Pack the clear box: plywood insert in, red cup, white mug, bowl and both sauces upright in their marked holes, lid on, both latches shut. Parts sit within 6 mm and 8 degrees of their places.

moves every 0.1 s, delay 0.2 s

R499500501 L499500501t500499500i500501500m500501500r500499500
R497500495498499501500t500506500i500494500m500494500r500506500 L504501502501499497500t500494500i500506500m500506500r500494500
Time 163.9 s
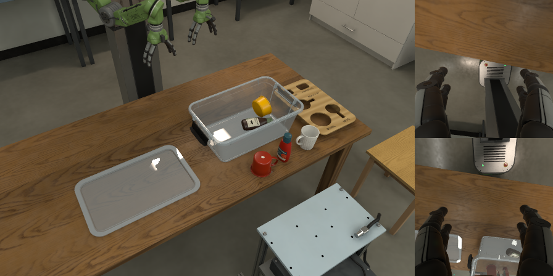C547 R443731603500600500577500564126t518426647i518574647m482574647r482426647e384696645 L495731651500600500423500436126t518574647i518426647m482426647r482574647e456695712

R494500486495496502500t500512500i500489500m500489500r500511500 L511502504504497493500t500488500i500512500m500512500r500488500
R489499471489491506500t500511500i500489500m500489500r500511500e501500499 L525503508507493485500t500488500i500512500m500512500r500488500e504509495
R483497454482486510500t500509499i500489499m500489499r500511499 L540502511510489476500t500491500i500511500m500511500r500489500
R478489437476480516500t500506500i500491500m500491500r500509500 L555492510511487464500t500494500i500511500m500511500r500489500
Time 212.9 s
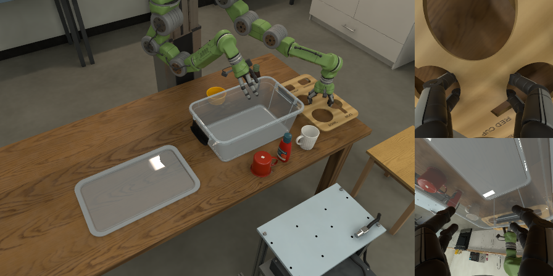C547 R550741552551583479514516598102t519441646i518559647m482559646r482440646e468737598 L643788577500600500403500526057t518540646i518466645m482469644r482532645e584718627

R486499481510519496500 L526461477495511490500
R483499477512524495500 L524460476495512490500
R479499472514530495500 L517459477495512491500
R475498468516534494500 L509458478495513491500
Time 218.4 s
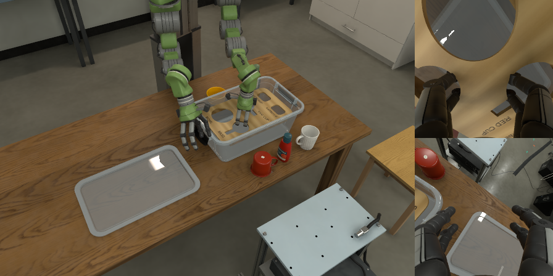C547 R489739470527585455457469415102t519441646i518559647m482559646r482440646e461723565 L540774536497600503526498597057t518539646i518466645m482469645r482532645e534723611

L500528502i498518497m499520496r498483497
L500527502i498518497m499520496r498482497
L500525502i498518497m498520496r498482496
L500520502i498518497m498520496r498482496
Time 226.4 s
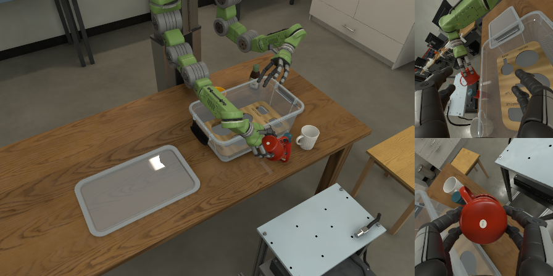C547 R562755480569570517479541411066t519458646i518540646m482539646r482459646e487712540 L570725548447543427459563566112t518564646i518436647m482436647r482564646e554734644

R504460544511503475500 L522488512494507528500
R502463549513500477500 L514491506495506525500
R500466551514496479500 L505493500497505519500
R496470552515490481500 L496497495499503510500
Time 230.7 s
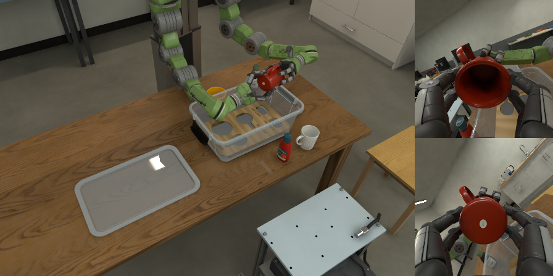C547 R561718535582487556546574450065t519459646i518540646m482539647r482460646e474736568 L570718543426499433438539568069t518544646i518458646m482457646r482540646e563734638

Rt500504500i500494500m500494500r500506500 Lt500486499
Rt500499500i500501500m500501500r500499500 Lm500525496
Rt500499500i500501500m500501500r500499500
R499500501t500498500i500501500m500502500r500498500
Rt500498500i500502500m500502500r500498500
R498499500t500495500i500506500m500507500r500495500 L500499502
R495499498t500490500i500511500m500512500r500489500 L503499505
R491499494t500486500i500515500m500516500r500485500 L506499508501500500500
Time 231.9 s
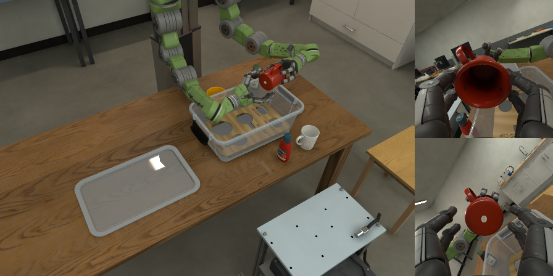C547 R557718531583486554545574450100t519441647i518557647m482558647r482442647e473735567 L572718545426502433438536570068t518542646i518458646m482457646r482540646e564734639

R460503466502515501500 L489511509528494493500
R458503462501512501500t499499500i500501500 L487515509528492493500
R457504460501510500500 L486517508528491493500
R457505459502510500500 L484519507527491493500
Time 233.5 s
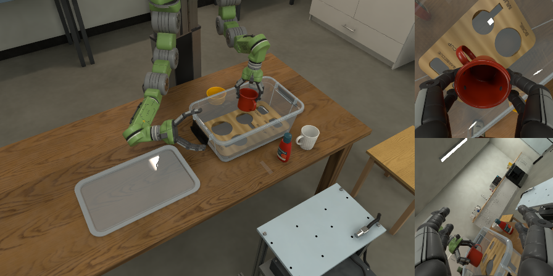C547 R491725471599486496508579439124t518430647i518570647m482569647r482430647e443730550 L546756556492599491402494520068t518542646i518458646m482457647r482540646e536721632

L500524502
L500514502
L499506501
hold
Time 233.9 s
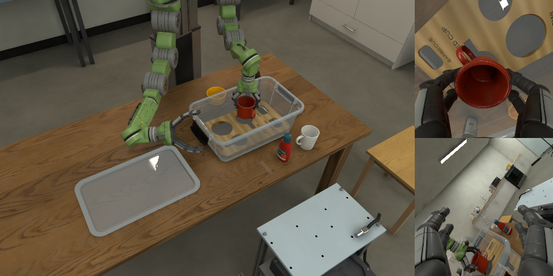C547 R489725470599486494508579440124t518430647i518570647m482569647r482430647e443729549 L545769556501600501401501511068t518542646i518458646m482457647r482540646e534725630

L500499501
hold
hold
L500499502
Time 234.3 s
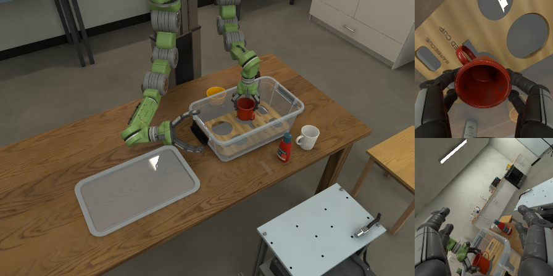C547 R489725470599486494508579440124t518430647i518570647m482569647r482430647e442729549 L545770556501600500401501511068t518542646i518458646m482457647r482540646e534726630

L500501501
L500504500
L499509500
R500499501 L499516500
L500520501
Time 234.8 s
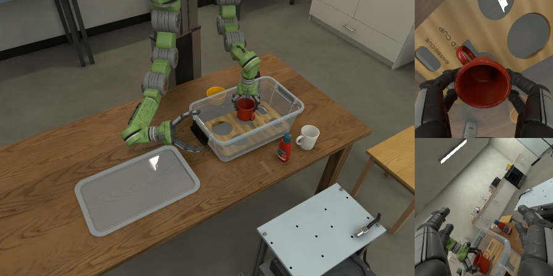C547 R489725470599486494508579440124t518430647i518570647m482569647r482430647e443729549 L545772556501600500401500511068t518542646i518458646m482457647r482540646e534727630

L500519501
L500514501
L500509502
L500505502
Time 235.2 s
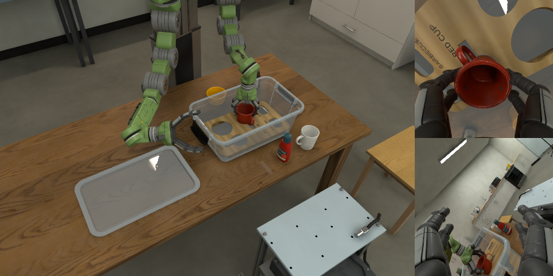C547 R489725470599486494508579440124t518430647i518570647m482569647r482430647e442729549 L545780556500600501401500511068t518542646i518458646m482457647r482540646e534731631

hold
hold
L500499501t500490499i501520497m501520497r501481497
Lt500497500i500507500m500507500r500493500
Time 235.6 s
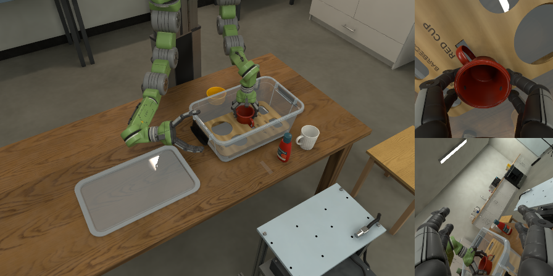C547 R489725470599486494508579440124t518430647i518570647m482569647r482430647e442729549 L545782556501600500401501511072t518544646i518456646m482456647r482541646e534732631

Lt500501500i500499500m500499500r500501500
Lt500501500i500499500m500499500r500501500
Lt500501500i500499500m500498500r500502500
Lt500502500i500498500m500498500r500502500
Lt500505500i500495500m500495500r500507500
L500498501t500512500i500488500m500490500r500513500
L500494501t500514500i500486500m500487500r500516500
L500488502t500509500
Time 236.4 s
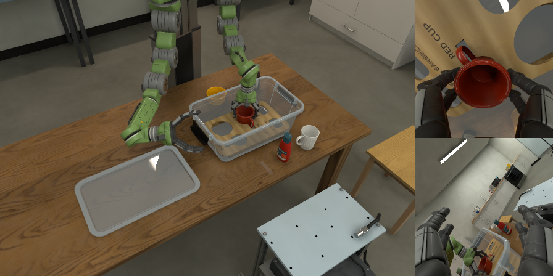C547 R489725470599486494508579440124t518430647i518570647m482569647r482430647e442729549 L545782556501600500401501511079t518548646i518453646m482452647r482546647e534732631

L500477502498502499500r500506500
L500467502494504498500
L500458503487510497500
Re500498499 L500453505481516495500e496510524
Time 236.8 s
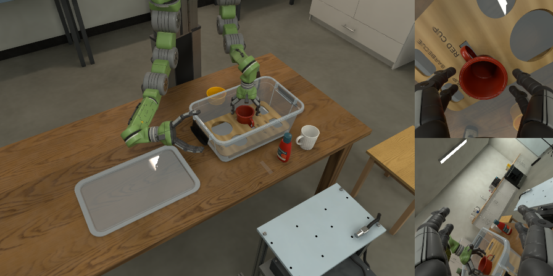C547 R489725470599486494508579440124t518430647i518570647m482569647r482430647e442729549 L545775556502600498401502513102t518559646i518441646m482441647r482559647e534730631

L501449505480517493500
L501449503483514493500
L500454501488511494500
L499465501492508495500
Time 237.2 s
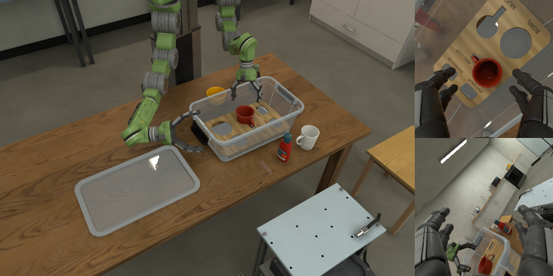C547 R489725470599486495508579440124t518430647i518570647m482569647r482430647e442729549 L545754556506595470406515532102t518559646i518441646m482441647r482559647e532732641

L499477501495505497500
Re500499499 L499486501497503498500e500500496
L500493502e500501496
L500497502e500500498
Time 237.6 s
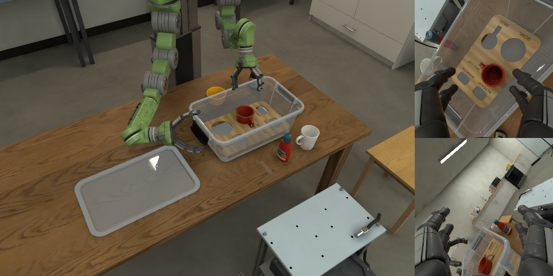C547 R489725470599486494508579440124t518430647i518570647m482569647r482430647e442729549 L545741556507591459411525539102t518559646i518441646m482441647r482559647e532730643

Le500499499
hold
B500500499
B500502491
B500506477
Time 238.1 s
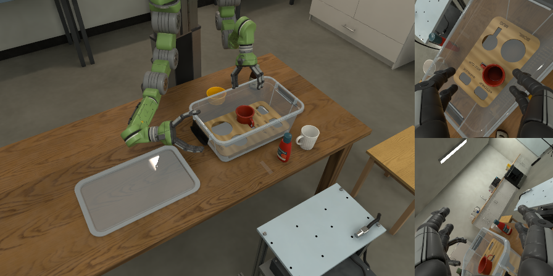C547 R489725470599486494508579440124t518430647i518570647m482569647r482430647e442729549 L545739556508590458412526539102t518559646i518441646m482441647r482559647e532730642

B500510461
B501513448
B501515438
B501517433
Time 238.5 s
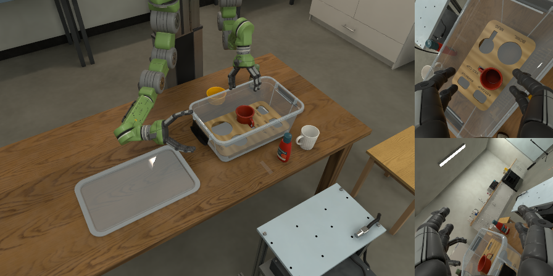C547 R479726471598486488504579439124t518430647i518570647m482569647r482430647e437729553 L540740553505591458414526545102t518559646i518441646m482441647r482559647e533730640

B501517432
B501516434
B501514441
B500512454
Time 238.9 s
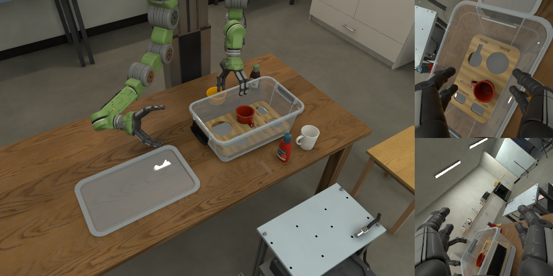C547 R449725478594486469492579440124t518430647i518570647m482569647r482430647e424729567 L525739547496590458425526561102t518559646i518441646m482441647r482559647e534730634

B500508468
B500504484
hold
hold
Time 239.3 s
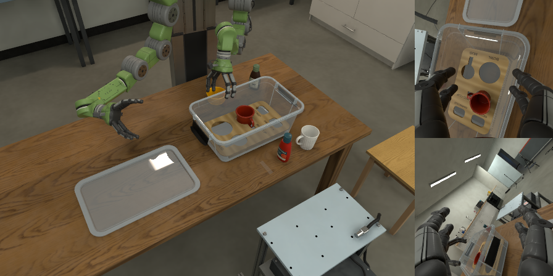C547 R428725488589486456483579441124t518430647i518570647m482569647r482430647e416729579 L513740545490591459434526571102t518559646i518441646m482441647r482559647e535730629

hold
hold
L506498501500501500500
L512498498500502499500
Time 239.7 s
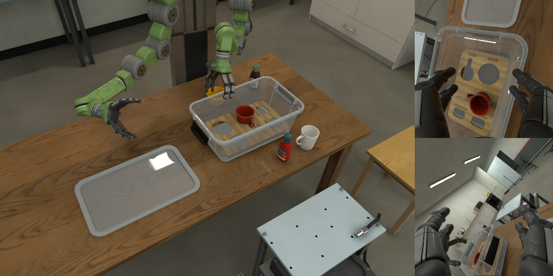C547 R426725488588486455483579442124t518430647i518570647m482569647r482430647e415729579 L512740544490591459435526572102t518559646i518441646m482441647r482559647e535730629

L520497495501503498500
L530496492501505498500
L541494489501507497500
L549494487502509496500
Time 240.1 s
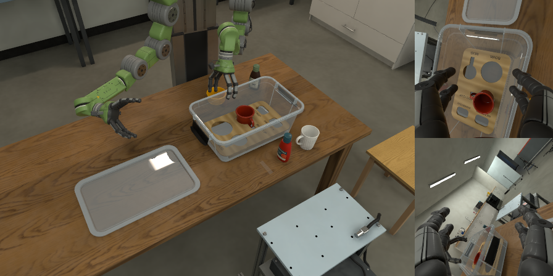C547 R427725488588486455483579441124t518430647i518570647m482569647r482430647e415729579 L517739543490591460437526574102t518559646i518441646m482441647r482559647e536729628

L554493486502510495500
L557494486502510495500
L557495487502510495500e522489478
L557496487502510494500e523488478
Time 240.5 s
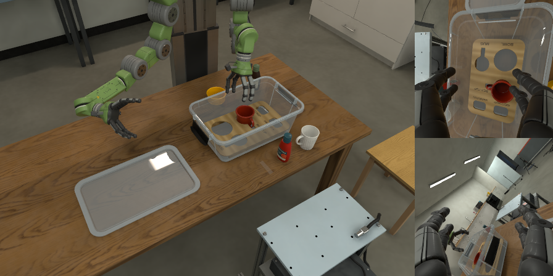C547 R427725488588486455483579441124t518430647i518570647m482569647r482430647e415729579 L536737536490593464449527582102t518559646i518441646m482441647r482559647e543725621

L557497489503511494500
L557499490503511495500
L558501490503511495500
L558502490503512494500
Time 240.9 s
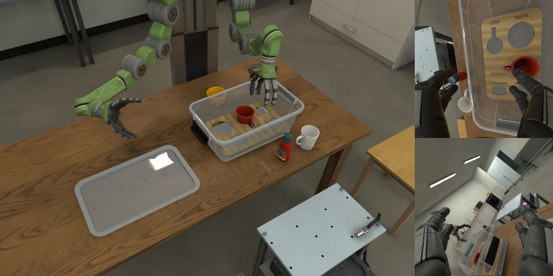C547 R427725488588486455483579441124t518430647i518570647m482569647r482430647e415728580 L561735530492595469465526590102t518559646i518441646m482441647r482559647e553719612

L557504490503513494500
L557506490503513494500
L556508490504514494500
Re500500499 L554512490504514495500e528483481
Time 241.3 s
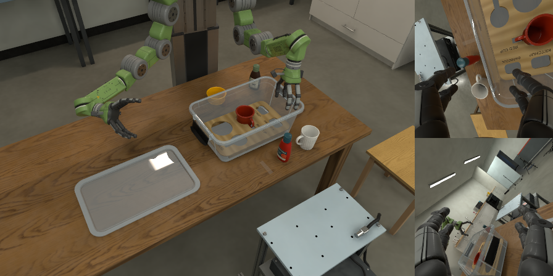C547 R427725488588486455483579442124t518430647i518570647m482569647r482430647e415728580 L586737524493597477485522596102t518559646i518441646m482441647r482559647e566713603

L545519491503512495500
L537527493502510495500
L525537496501507496500
L514544498501505497500
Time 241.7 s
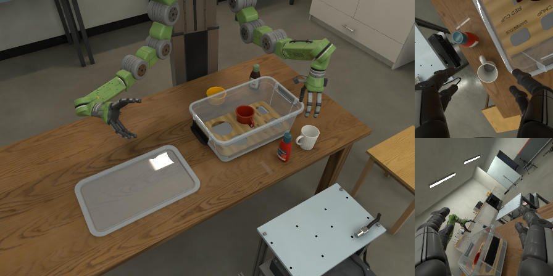C547 R427725488588486455483579442124t518430647i518570647m482569647r482430647e415728580 L609743519495599485506516599102t518559646i518441646m482441647r482559647e578706594

L506546500
L501541501
L498530501
L498518501
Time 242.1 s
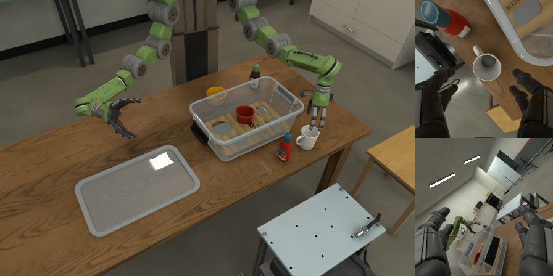C547 R427725488588486455483579442124t518430647i518570647m482569647r482430647e415728580 L617760518497599488515512598102t518559646i518441646m482441647r482559647e581711592

L499508501
hold
hold
hold
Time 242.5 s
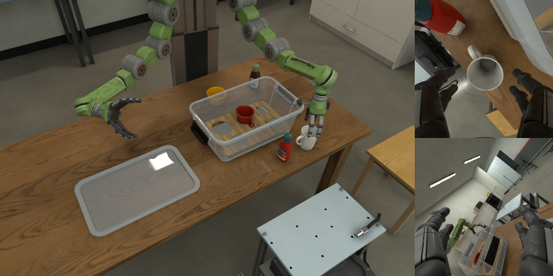C547 R427725488588486455483579441124t518430647i518570647m482569647r482430647e415728580 L616769518498599487515513598102t518559646i518441646m482441647r482559647e580716593

L499505502t500491500i500506500m500505500r500495500
L499511502
L499518502
L500522502t500499500i500506500m500505500r500495500
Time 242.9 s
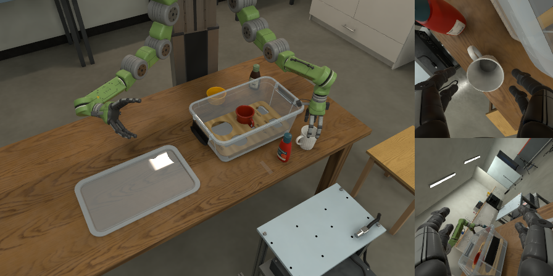C547 R427725488588486455483579441124t518430647i518570647m482569647r482430647e415728580 L616771518498599487514513598096t518555646i518443646m482443647r482557647e580717593

L500521502i500506500m500505500r500495500
L500514502499500500500i500506500m500505500r500495500
L500506502t500499500i500506500m500505500r500495500
Lt500497500i500506500m500505500r500495500
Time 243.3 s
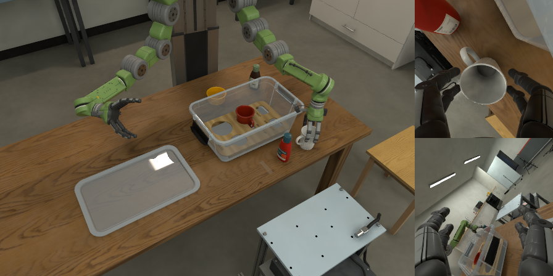C547 R427725488588486455483579441124t518430647i518570647m482569647r482430647e415728580 L616780518498599487514513598085t518551646i518450646m482449647r482552647e580720594

Lt500496500i500506500m500505500r500495500
L500500501t500496500i500505500m500505500r500495500
Lt500496500i500505500m500505500r500495500
Lt500497500i500505500m500505500r500495500
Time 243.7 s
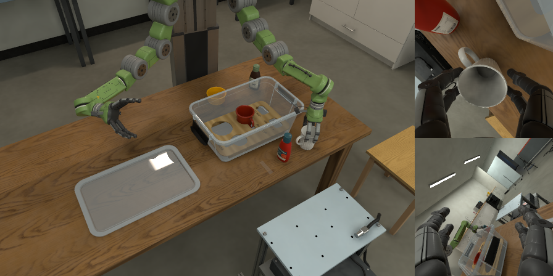C547 R427725488588486455483579441124t518430647i518570647m482569647r482430647e415728580 L616781518498599486515514598076t518548646i518457646m482454647r482546647e580721594

L500499502t500497500i500505500m500505500r500495500
Lt500496500i500505500m500505500r500495500
Lt500495500i500499500m500505500r500499500
Lt500495500i500499500m500500499r500501500
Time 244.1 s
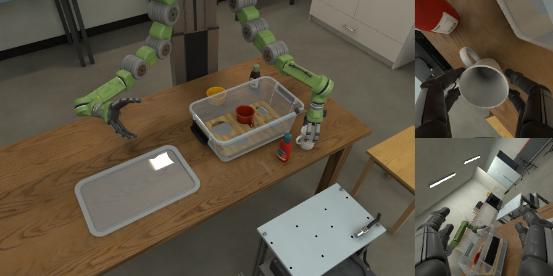C547 R427725488588486455483579441124t518430647i518570647m482569647r482430647e415728580 L616781518498599486515514598067t518544646i518461646m482459647r482542647e580721594

Lt500495500m500499500
L500498502t500495500i500510499m500509499r500490499
L500493502t500489499i500520497m500521497r500481498e501500498
L500487501t500484497i500528494m500529494r500474495e501498498
L500485501t500483497i500525494m500526494
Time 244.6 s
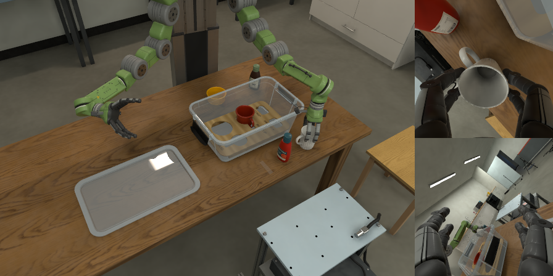C547 R427725488588486455483579441124t518430647i518570647m482569647r482430647e415728580 L616781518498599487515514598064t519540646i518460646m482459646r482542647e580721594

L500484501i500523495m500524495
L500491502
hold
hold
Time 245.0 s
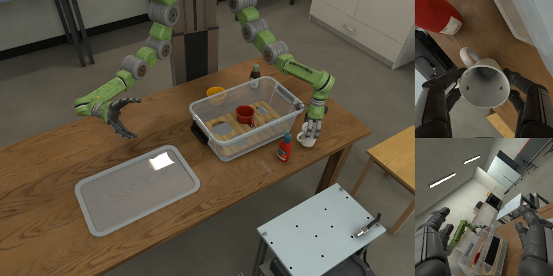C547 R427725488588486455483579441124t518430647i518570647m482569647r482430647e415729580 L616775518498599486515514598060t519540646i518463646m482463646r482541646e580720594

L500497502
L500492501
L501476499501500501500
L503460497
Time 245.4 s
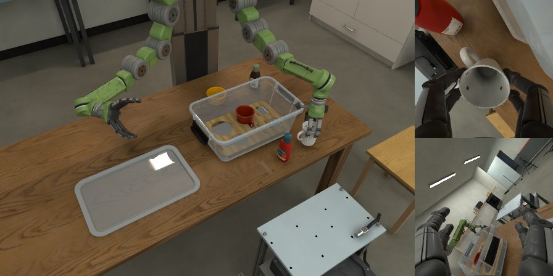C547 R427725488588486455483579441124t518430647i518570647m482569647r482430647e415729580 L616773518498599486514514598060t519540646i518463646m482463646r482541646e580719594

L503448495502500501500
L500445496
L493447498
L485452501501500500500
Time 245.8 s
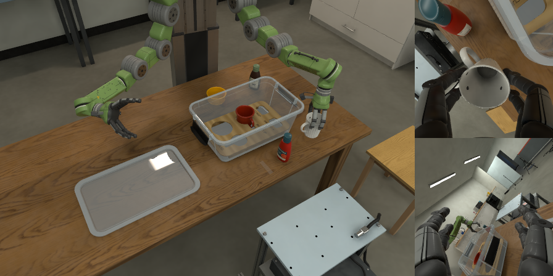C547 R427725488588486455483579441124t518430647i518570647m482569647r482430647e415729580 L617756515497599489514512598060t519540646i518463646m482463646r482541646e582708590

L475458505500499500500
L466464507499499499500
L456474510498499499500e475503510
L449479511498499499500e471507511
